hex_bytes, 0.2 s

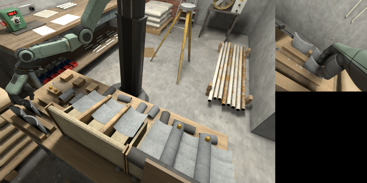R -618 665 547, 0 100 0, -46 0 -89, 22, tips 20 35 149, 30 77 150, 8 76 150, -13 48 80. Base. Camera 788, 2 72 69, 100 -3 0

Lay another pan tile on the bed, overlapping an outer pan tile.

80580586B800800800DF48028278008007D78018007CA801800800800800800800
